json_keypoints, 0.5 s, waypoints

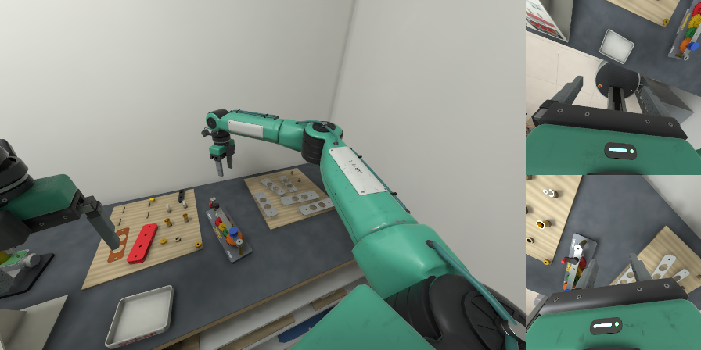R 759 -252 170, 0 1 -100, 57 -82 -1, 60. L 411 124 317, 0 0 -100, 0 -100 0, 110. Base. Head -32 33. Camera 132 -47 561, 71 -45 -55, -53 -85 0
{"right": {"points": [759.4, -252.7, 290.2, 736.0, -219.2, 170.5, 781.7, -285.0, 169.9]}, "left": {"points": [411.6, 123.6, 437.0, 411.5, 58.6, 317.0, 411.5, 188.6, 317.0]}, "base": [0.0, 0.0, 0.000], "head": [-0.560, 0.576]}

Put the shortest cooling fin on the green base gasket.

{"right": {"points": [722.0, -445.2, 284.6, 719.1, -403.9, 165.0, 725.6, -483.8, 164.1]}, "left": {"points": [411.3, 122.7, 437.3, 411.2, 57.7, 317.2, 411.2, 187.7, 317.3]}}
